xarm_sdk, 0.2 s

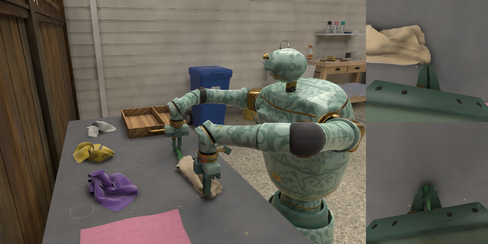R 540 -279 19, 0 0 -100, -100 9 0, 13. L 559 117 41, 0 0 -100, 1 100 0, 2. Base. Camera 886 816 563, -31 -89 -33, -94 33 0
right.set_servo_cartesian([540.0, -279.3, 19.4, -179.9, 0.2, -95.0])
right.set_gripper_position(102)
left.set_servo_cartesian([559.0, 117.4, 40.6, 179.7, 0.0, 179.4])
left.set_gripper_position(17)
base.move(0.0, 0.0, 0.0)

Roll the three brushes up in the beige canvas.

right.set_servo_cartesian([539.7, -285.4, 19.7, -179.9, 0.2, -95.0])
right.set_gripper_position(58)
left.set_servo_cartesian([559.0, 117.5, 40.7, 179.7, 0.1, 179.3])
left.set_gripper_position(23)
base.move(0.0, 0.1, 0.0)
